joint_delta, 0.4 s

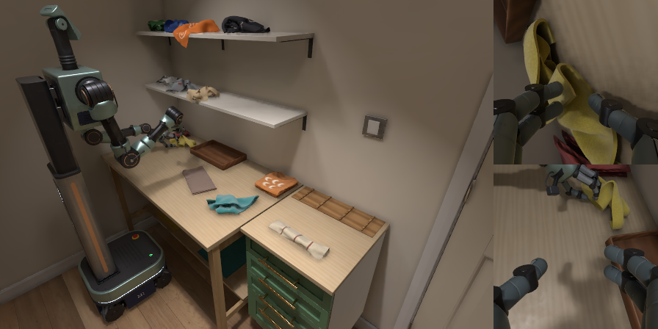R joints 5 -3 118 36 -102 20, 468 -81 201, 25 62 -74, 97 -16 18, 59, tips 0 -39 146, 12 37 147, -12 37 147. L joints -1 -5 89 14 -38 -40, 585 157 40, 76 -21 -62, -51 41 -76, 25, tips 0 22 145, 12 -21 147, -12 -20 146. Torso joints 779. Base. Camera -255 -1495 816, 60 65 -48, 72 -69 -3

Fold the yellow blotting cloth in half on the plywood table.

R500500500500500500501t500500500i500500500m500500500 L551492439489511505494t500497500i500504499m500503500 B500500500
